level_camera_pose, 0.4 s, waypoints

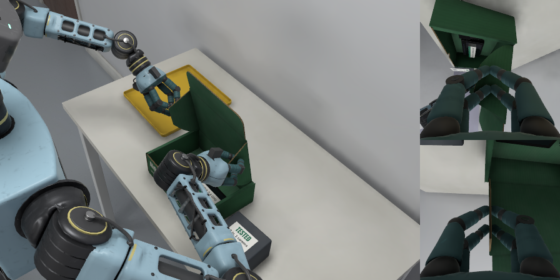R 66 824 711, 61 57 55, -68 2 74, 0, tips 19 -6 131, 19 7 131, -19 7 130, -19 -7 131. L -101 834 937, 60 64 -48, 62 0 79, 0, tips 19 6 131, 19 -7 131, -19 -5 129, -19 8 130. Base. Camera 1020, 1 72 70, 100 -1 0
R516706428561557555432502574000t500500500i500500500m500500500r500500500 L475709484560564452562500579000t500500500i500500500m500500500r500500500 B500500500

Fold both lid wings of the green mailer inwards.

R511710427579538548450496586000t500510495i500485493m500485493r500514493 L472713479560564452562500579000t500498499i500504498m500501500r500495499
